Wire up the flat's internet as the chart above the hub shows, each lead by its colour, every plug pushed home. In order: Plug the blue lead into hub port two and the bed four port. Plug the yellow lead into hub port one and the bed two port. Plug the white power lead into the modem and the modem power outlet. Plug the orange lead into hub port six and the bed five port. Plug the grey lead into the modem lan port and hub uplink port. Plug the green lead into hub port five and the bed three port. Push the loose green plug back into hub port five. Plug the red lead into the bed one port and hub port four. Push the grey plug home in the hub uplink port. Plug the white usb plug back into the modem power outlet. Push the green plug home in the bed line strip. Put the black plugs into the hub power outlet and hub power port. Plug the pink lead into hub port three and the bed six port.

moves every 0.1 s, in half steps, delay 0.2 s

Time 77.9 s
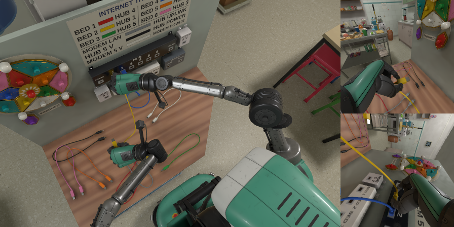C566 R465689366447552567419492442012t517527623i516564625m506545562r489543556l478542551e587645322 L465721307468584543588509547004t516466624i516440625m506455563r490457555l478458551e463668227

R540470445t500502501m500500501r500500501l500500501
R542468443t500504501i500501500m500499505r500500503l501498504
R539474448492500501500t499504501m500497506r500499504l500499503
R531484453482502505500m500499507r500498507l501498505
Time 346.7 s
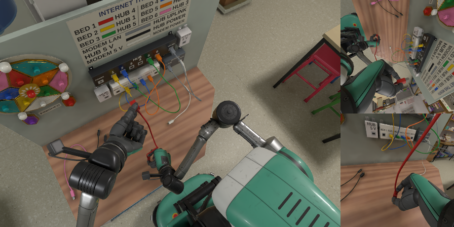C566 R498747302456589509509494599002t515534624i516559625m507544570r490540561l479540555e571692335 L487634311536500593500400500002t516466624i516443625m507455563r490457555l478458551e464669211

hold
Rm500500497r500501498l500501498
R502498500498502500500 L498504500
R507488505491508505500m500500497r499501498l500501498 L489526508500502498500
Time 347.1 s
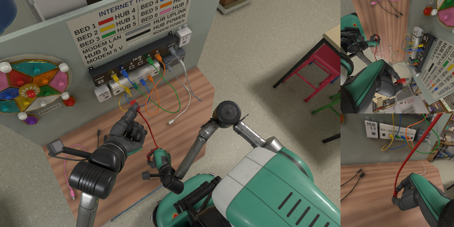C566 R498747302456589509509494599002t515534624i517559625m507544567r491540558l479540553e571692335 L487634311536500593500400500002t516466624i516443625m507455563r490457555l478458551e464669211

R512476512483516511500 L479554519499502496500
R515466520474526514500 L471582539499502494500
R516464524468534517500m500501499r500502499l500501500e532486527 L468598553499502494500
R514462528465538521500e536464527 L469608561499502494500
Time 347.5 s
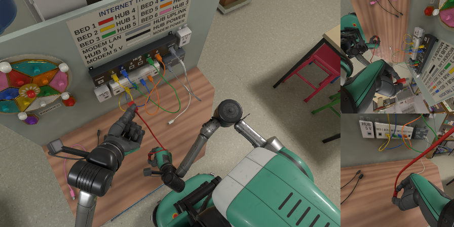C566 R500744303452588506517503598002t515534624i517559625m507544564r490541556l478541551e575693338 L484641313537499593498400500002t516466624i516443625m507455563r490457555l478458551e462674209

R515460530465538521500e543458528 L473612561499502496500t501485495i502514495
R513462530463538522500e545470528 L477614560t502482493i503517493
R511462531463538522500e545490528 L479612560498500498500t502480492i503520491
R511464533463538522500 L481614562t503477491i504523490
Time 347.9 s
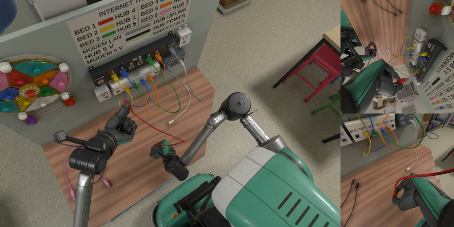C566 R502736309440580499540531586002t515534624i517559625m507545563r490543556l478542551e583686344 L478664326539498592495400501001t516465624i516443625m507455563r490457555l478458551e460681210

R509464535463538522500 L481616560t503476490i500526487e491518524
R507468535463538520500 L482618557t508476489i495525486e494518527
R507466533465538520500 L484616555498498500500t511476489
R507468533465538521500 L482616555t511475489i503526486
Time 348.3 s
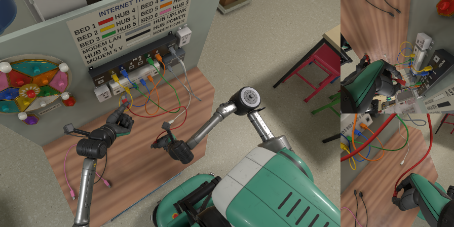C566 R504728316427569497554559560002t515534624i517559625m507545563r490543556l478542551e592689350 L474689339539499592494400502000t511463623i519444625m507455563r490457555l478458551e459686215

R505468534465538521500 L480612558498498502500
R503468536463538522500 L476602556497498505500i505525487
R503468536463538522500 L476584554497500505500
R503470536463538522500 L475554550
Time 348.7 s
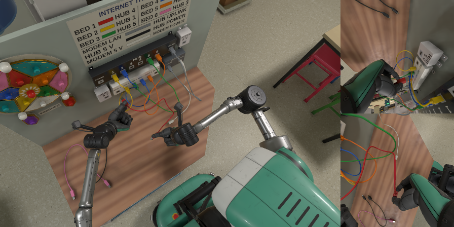C566 R505721323418557503555579526002t515534624i517559625m507545563r490543556l478542551e600694353 L470713350538501592495400503001t519465624i517444625m507455563r490457555l478458551e458692224

R501470534465538521500t505529487 L476526544t501473488i505524488
R501468534465538521500 L484506527500498502500
R499468535465538523500 Lt500476490i504522490
R499470535463538522500 Lt499484494i503514494
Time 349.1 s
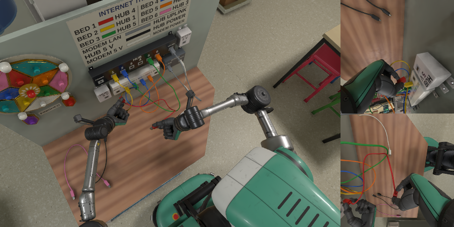C566 R505714331412545513544589489002t515534624i517559625m507545563r490543556l478542551e607698355 L465723360538502592496400504001t520465624i516444625m507455563r490457555l478458551e458695234

R497472535463538522500 Lt498489496i501510496
R497472537465538521500 Li501511496
R495472537465538521500 L500500500
R495472537463538522500 Lt500489497
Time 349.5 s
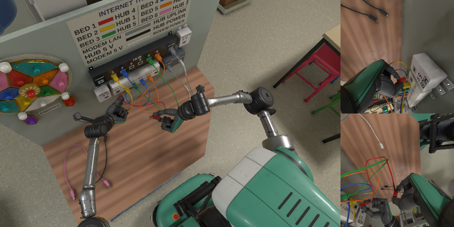C566 R504708339411537527522587456002t516534624i517559625m507545563r490543556l478542551e612701356 L465723360538503593497400504001t518465623i516443625m507455563r490457555l478458551e458694234

R494472537463538524500
R494472537465538523500
R492472538465538521500
R492474538465538521500
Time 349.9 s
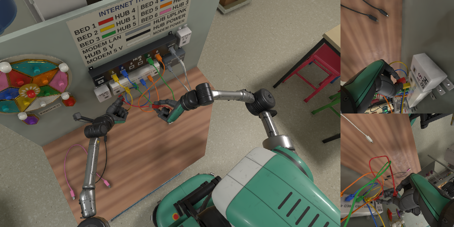C566 R503702348415532543493573432002t516534624i517559625m507545563r490543556l478542551e615705356 L465723360538503593497400504002t517465624i516443625m507455563r490457555l478458551e458694234

R490474538465538521500
R488476538463538522500
R486476541463540522500
R486478541465540521500
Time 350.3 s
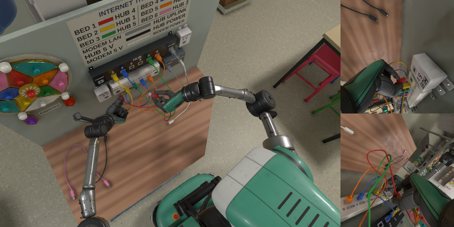C566 R501696357424533557463550422002t516534624i517559625m507545563r490543556l478542551e616707356 L465723360538503593497400504002t517465624i516443625m507455563r490457555l478458551e458694234

R486478541465538521500
R482480541465538523500
R480482541465538523500
R481484537466536519500 Lt499489496
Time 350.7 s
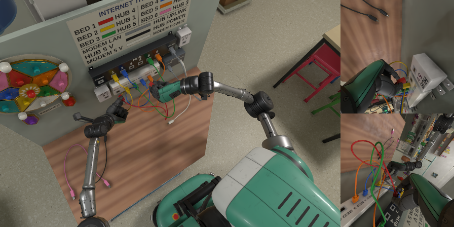C566 R499692366437539567435521427002t516534624i517559625m507545563r490543556l478542551e613709355 L465723360538503593497400504002t517465624i516443625m507455563r490457555l478458551e458694234

R481488535472530516500
R479490536482522513500
R479494537489512508500
R487496524
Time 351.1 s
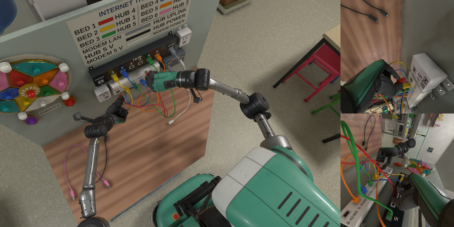C566 R495690375448547571418497442002t516534624i517559625m507545563r490543556l478542551e608710354 L465723360538503593497400504001t516465624i516443625m507455563r490457555l478458551e458694234

R495498509498502502500
hold
hold
hold
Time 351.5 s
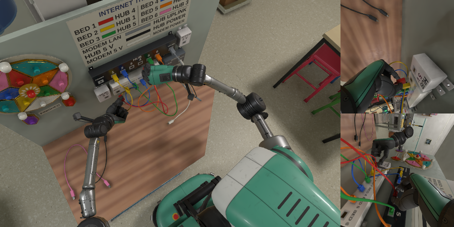C566 R492689379449548572416492446002t516534624i517559625m507545563r490543556l478542551e607710354 L465723361538503593497400504001t516465624i516443625m507455563r490457555l478458551e458694234

hold
L498498500499504504500
Rt506529487 L498496502500508510500
L499492504500510512500
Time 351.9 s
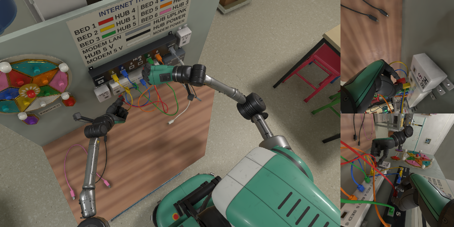C566 R492689379449548572416492446002t516534624i517559625m507545563r490543556l478542551e607710354 L464723360539503592498400504001t516465624i516443625m507455563r490457555l478458551e458694234

L499494504498508510500e503488510
L498496502499504506500
Rt502529487
hold
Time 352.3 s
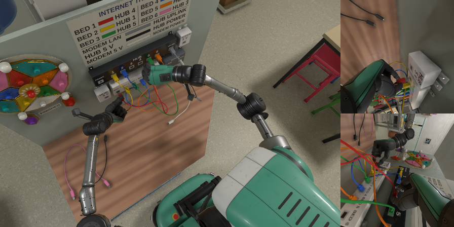C566 R492689379449548572416492446002t519534624i517559625m507545563r490543556l478542551e607709354 L464722361543507590505400505001t516465624i516443625m507455563r490457555l478458551e459693236

hold
Lt500490497i502513495
hold
Rt501529488
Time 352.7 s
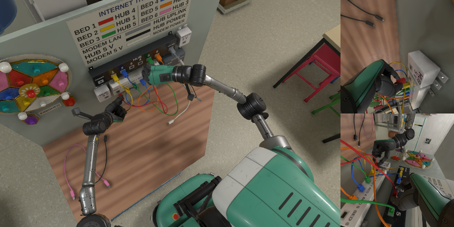C566 R492689379449548572416492446002t519534624i517559625m507545563r490543556l478542551e607710354 L464723361543507590505400505001t516465624i516443625m507455563r490457555l478458551e459693236

L500498500500502502500
L498500502
L497500507
L495500509
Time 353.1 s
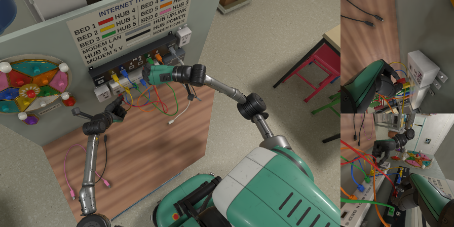C566 R492689379449548572416492446002t518534624i517559625m507545563r490543556l478542551e607710354 L464723361544507590506400505002t515466624i516443625m507455563r490457555l478458551e459693236

L493498509
Rt500529487i505471486 L495498509
L493498509
L495498509t502486496i503515494
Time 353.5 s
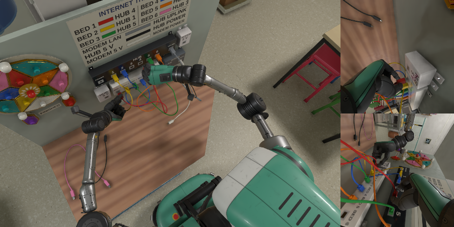C566 R492689379449548572416492446002t518534624i516559625m507545563r490543556l478542551e607710354 L463723363544507589506400505002t515466624i516443625m507455563r490457555l478458551e459693238

Lt502483494i503518492
L498498502t503480493i504521491
Lt503478491i504523489
Lt503475489i505526487
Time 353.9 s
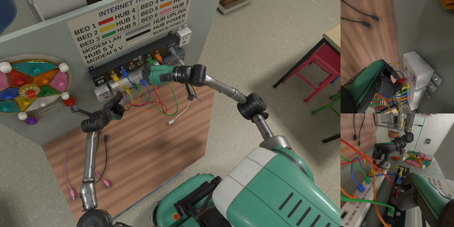C566 R493689379449548572416492446002t517535624i516559625m507545563r490543556l478542551e607710354 L462723364544507589506400505001t515465624i516443625m507455563r490457555l478458551e460693239

Lt503474489i505527486
Lt504473488i505530484
L497498505t506463479i508538475
L495496509t506462478i508539474
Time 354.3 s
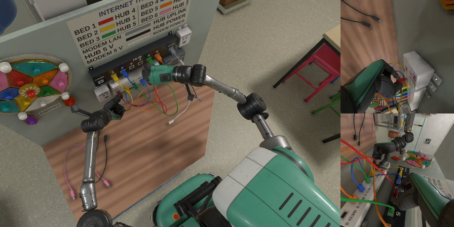C566 R493689379449548572416492446002t517535624i516559625m507545563r490543556l478542551e607710354 L462723364544507589506400505000t515464624i517443625m507455563r490457555l478458551e460693239

L494496511t506460477i509540473
L492496513t506462478
Rt501528488 L490496514
L492496511t507463479i510542472
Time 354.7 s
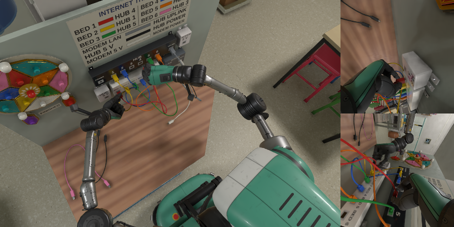C566 R493689379449548572416492446002t517535624i516559625m507545563r490543556l478542551e607710354 L461722365544507589506400505000t515463623i516442625m507455563r490457555l478458551e460693241

L490496514
L488496516
L488496516t507462478i510542473
hold
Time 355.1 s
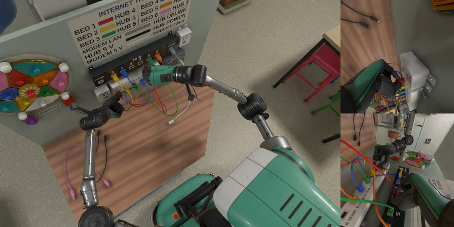C566 R493689378449547572416492446002t517535624i516559625m507545563r490543556l478542551e607710354 L461722365545508589506400506000t514462623i516442625m507455563r490457555l478458551e460693242

hold
hold
L493498507
L498498500t506471486i507534482
Lt501490496i502513496
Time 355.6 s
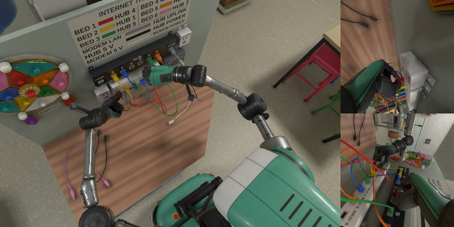C566 R493689378449547572416492446002t517535624i516559625m507545563r490543556l478542551e607710354 L461722366545508589506400506000t513461622i516441625m507455563r490457555l478458551e460693242

Rt500528488i506470485 L498498502t499500500i500499500
Lt500501500i500498500
Lt500501500i500498500
L500500502500500500500t500502499i500499499
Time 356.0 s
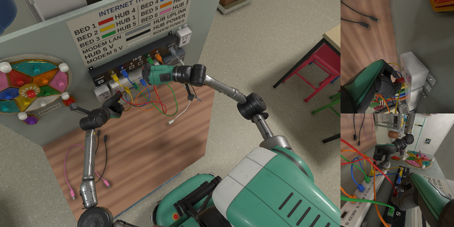C566 R492689379449548572416492446002t515535624i516559625m507545563r490543556l478542551e607710354 L461722366544507590506400505002t513463623i515438626m507455563r490457555l478458551e460693241

L500500500t500506500i499497500m500500502r500501501l500501501
Lt501507501i499496500r500501502l500500503
Rt506528488 L499498496t502505502i500498500m500501507r500502506l500501504
L496498486m500503506r500501504l501502506
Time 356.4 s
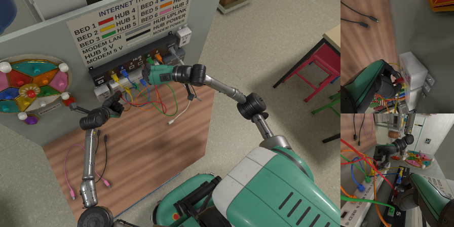C566 R492689379449548572416492446002t512535624i516559625m507545563r490543556l478542551e607710354 L461722366544507590506400505008t513468623i515435626m507455564r490457556l478459552e460693241

L492498473t501501501m500501507r500502507
L488496457m499500505l500501502
L485494444r500501504l500500502
L484494434m500500502
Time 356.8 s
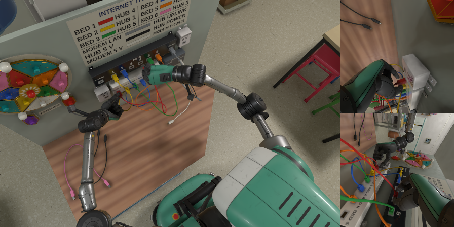C566 R492689379449548572416492446002t513535624i516559625m507545563r490543556l478542551e607710354 L459722361544507590506400505010t514471624i515435625m507457572r490460564l478461558e459693236

L481494426r500500501
L478494422m500500501
Rt507528488i506471486 L480494422l501501501
L489490427501502494500
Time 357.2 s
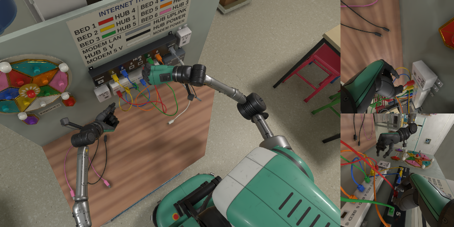C566 R492689379449548572416492446002t513535624i516559625m507545563r490543556l478542551e607710354 L455720346543507590506400505010t514471624i515435625m506457574r490460566l478460559e458694222

L500480433502500488500
L514462445505502479500
L524446458506502471500t501503500i500498500
L527436466507502467500t501505500i500496500
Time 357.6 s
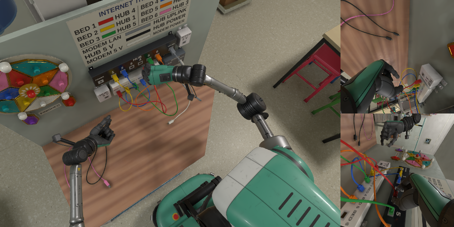C566 R492689379449548572416492446002t515534624i516559625m507545563r490543556l478542551e607710354 L455716332544502590498400503010t514471624i515435625m506457574r490460566l479461560e459694209

L526432470505502467500t500504500
L522428474505504469500
L521426477506504473500
L518426475506504475500
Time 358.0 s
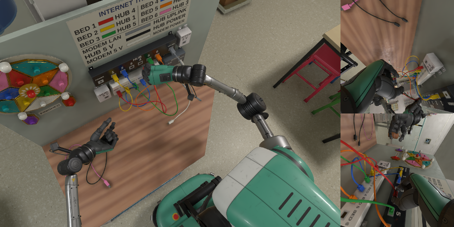C566 R492689379449548572416492446002t515534624i516559625m507545563r490543556l478542551e607710354 L460701325544488589475403499017t515475625i516431625m506457574r490460566l479461560e460694203

L515426476504502475500
L512426474504502475500
L510426474504504475500
L508426473505504477500
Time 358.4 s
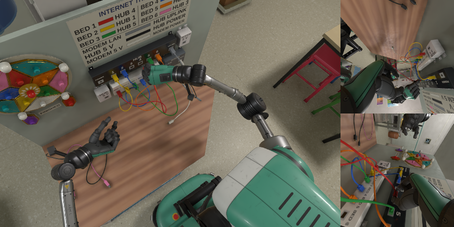C566 R492689379449548572416492446002t515534624i516559625m507545563r490543556l478542551e607710354 L463686320542477588458410497017t515475625i516431625m506457574r490460566l479461560e461693200

L506430471503502479500
L504442473501502482500
L505454479502502486500
L502472490
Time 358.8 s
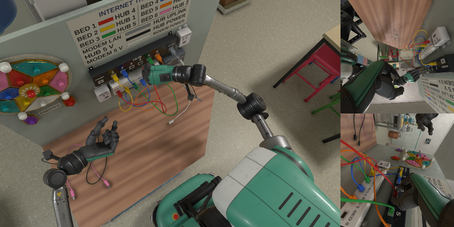C566 R492689379449548572416492446002t515534624i516559625m507545563r490543556l478542551e607710354 L465671314539469587444417496017t515475625i516431625m506457574r490460566l479461560e462692198

hold
hold
hold
R498498500502498498500
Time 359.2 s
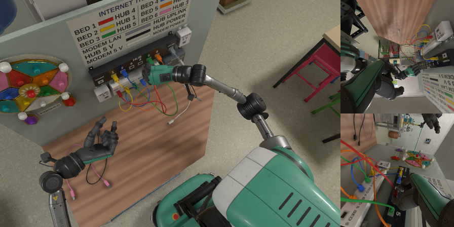C566 R492689379449548572416492446002t515534624i516559625m507545563r490543556l478542551e607710354 L465668313538468587442419496017t515475625i516431625m506457574r490460566l479461560e462692198

R494498503501498494500
R493498505499496492500
R491498507499496492500
R491498507501496494500
R493498509501498496500
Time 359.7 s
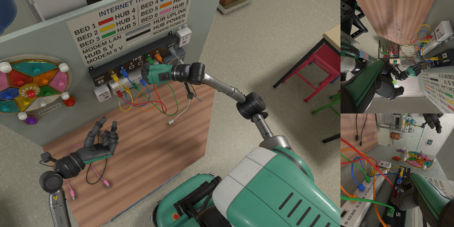C566 R491689380450550571417496444002t515534624i516559625m507545563r490543556l478542551e604707353 L465668313538468586442419496017t515475625i516431625m506457574r490460566l479461560e462692198

R494500511
R493500509
R493500509
R493498509
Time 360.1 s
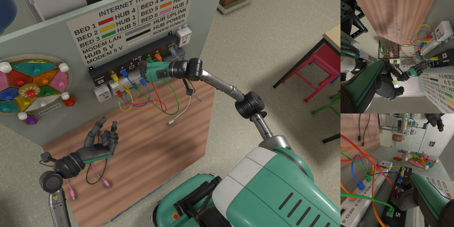C566 R490689382450551570418498443002t516534624i516559625m507545563r490543556l478542551e603706353 L465668313538468586442419496017t515475625i516431625m506457574r490460566l479461560e462692198

R495500509
L500500500
hold
hold
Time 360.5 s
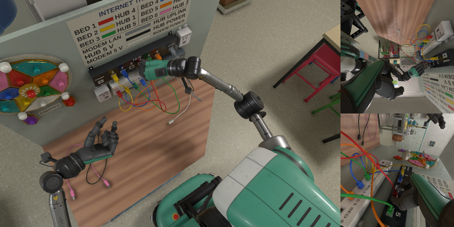C566 R489689383450551570418498443002t517534624i516559625m507545563r490543556l478542551e602705353 L465668313538468586442419495017t515475625i516431625m506457574r490460566l479461560e462692198

hold
R497500507t503533484i507467482
R496500511t504541478i509460475
R494500515t504542476i509459473
R494502517
R492502517
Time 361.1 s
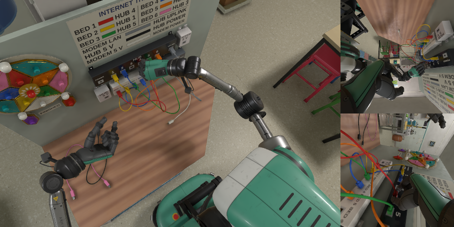C566 R489689383450551570418498443002t517535624i516559625m507545563r490543556l478542551e601705353 L465668313538467586442419495017t515475625i516431625m506457574r490460566l479461560e462692198

R492500515
R492500517
R491502520
R491502520t503540478
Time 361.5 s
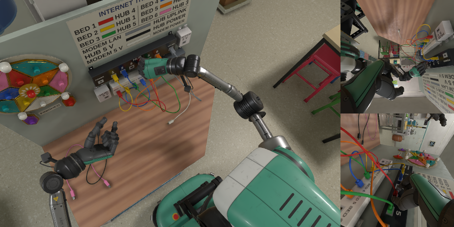C566 R488689385450551570418498443001t517536624i516559625m507545563r490543556l478542551e600705353 L466667312538467586442419495017t515475625i516431625m506457574r490460566l479461560e462692198

Rt504541476
hold
hold
R496502513
R499502506t502532484i506467483
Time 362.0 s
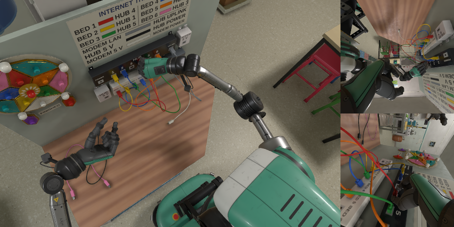C566 R488689385450551570418498442001t518536624i517560625m507545563r490543556l478542551e600705352 L466667312538467586442419495017t515475625i516431625m506457574r490460566l479461560e462692198

R499502506t500511496i501487496
Rt500499500i500501500
Rt501499500
Rt501499500i501502500
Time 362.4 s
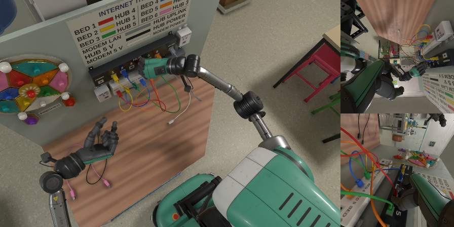C566 R488689385450551570418498443003t518534624i516560625m507545563r490543556l478542551e601705353 L465668313538467586442419495017t515475625i516431625m506457574r490460566l479461560e462692198

Rt500498500i500501500
R501502504t500496500i500503500
Rt500495500
Rt500495500
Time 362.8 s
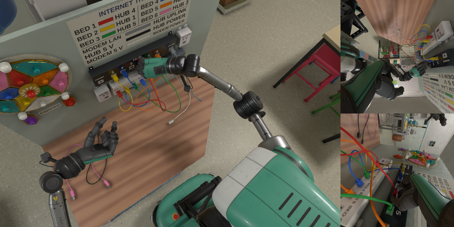C566 R488689385450551570418498443005t518534624i516563626m507545563r490543556l478542551e601705353 L465668313538468586442419495017t515475625i516431625m506457574r490460566l479461560e462692198

Rt500494500i500499500
R505500503
R512496496
R520490485t500494501
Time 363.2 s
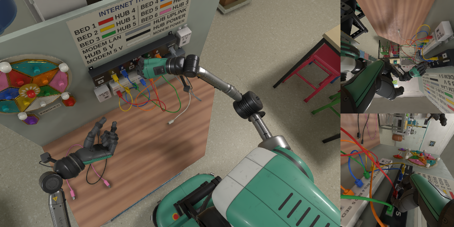C566 R487689385450551570418498443007t518532623i516564626m507545563r490543556l478542551e601705353 L465668313538467586441419495017t515475625i516431625m506457574r490460566l479461560e462692198

R530482469
R534474458t500497501m500500501
R537470448t500501500
R538468444t499502500m500499504r500499502l500500502
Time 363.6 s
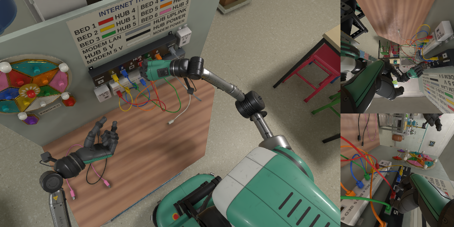C566 R493686379450551570418498443013t518527624i516564626m507545563r490543556l478542551e604705354 L465668313538468586442419496017t515475625i516431625m506457574r490460566l479461560e462692198

R541466439t498502500i499501500m500499507r500498506l501498505
R544466443m500498505r500499505l501497505
R551470464m500500506r500499503l501498505
R556474494m499500505r500498503l500500503
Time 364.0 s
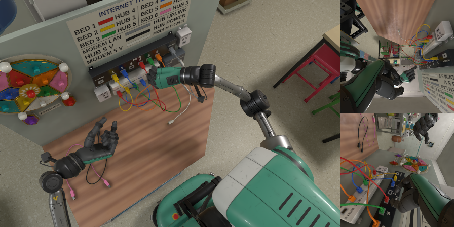C566 R501679367450550570418498443010t516528624i516565626m507543569r490541561l479540555e609704355 L465668313538468586442419496017t515475625i516431625m506457574r490460566l479461560e462692198

R558482526t499500501m499501504r500498503l500500502
R558490550500502498500r500499503l500500502
R554498563t499500500e549500503
R547502568t500504500i500496500r500501502
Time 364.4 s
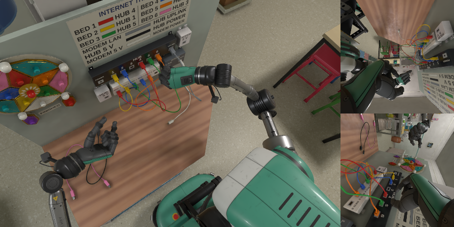C566 R513675371451551571417498444011t515528625i515565626m506543574r490539564l478539559e618704356 L465668313538468586442419496017t515475625i516431625m506457574r490460566l479461560e462692198

R541506571502502500500t500507500i500494500
R535512572t500506500i500494500
R527520573t500506500i501494500
R517528570t500506500i501494500
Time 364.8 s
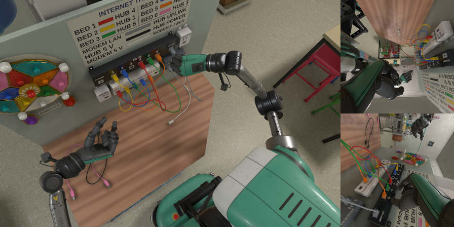C566 R522676385451550572417499444003t515534625i516560626m506544574r490540566l478539559e626705356 L465668313538468586442419496017t515475625i516431625m506457574r490460566l479461560e462692198

R503528558502502500500t500505500i501494500
R494528539t500506499i501494499
R493518519t500507498i501493498
Rt501520492i503480491m500500498r500500498l500500498
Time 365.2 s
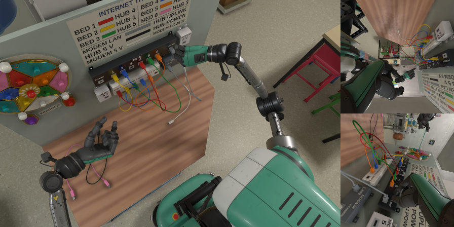C566 R524682397452550572416500445000t515540625i517553626m506544574r490540566l478539559e627707356 L465668313538468586442419496017t515475625i516431625m506457574r490460566l479461560e462692198

Rt502525489i504476488m500500497r500500497l501500497
Rt501515494i502484493l501501497
Rt501505498i500494498m501500497r500500497l501501497
Rt501501499i499498499m501500497r500500497
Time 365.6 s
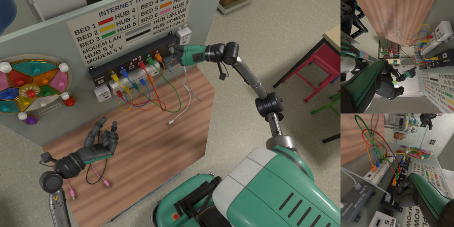C566 R523683398452550572416500445000t514543624i519551625m506544571r490540563l479540557e627708356 L465668313538468586442419496017t515475625i516431625m506457574r490460566l479461560e462692198

R500500500
R501504506t500499499i499500499m500499500r499500500
R500512510502500498500t500494500i499506501m499500504r500500502l500500502
R500518510t500491500i499510500m499500505l500500503
